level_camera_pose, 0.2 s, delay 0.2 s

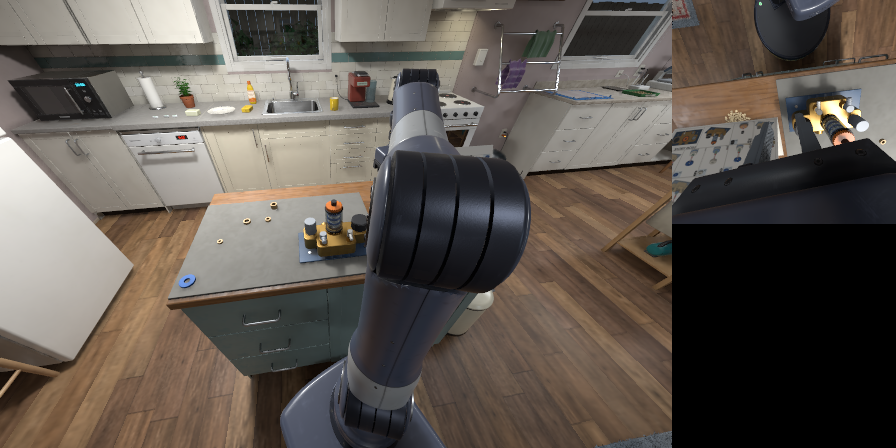R 144 317 461, 1 100 0, -95 1 -31, 34. Base. Camera 1499, 0 67 74, 100 0 0
R536579365501600500405501469034 B500500500

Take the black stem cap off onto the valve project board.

R508579379500600500401500483034
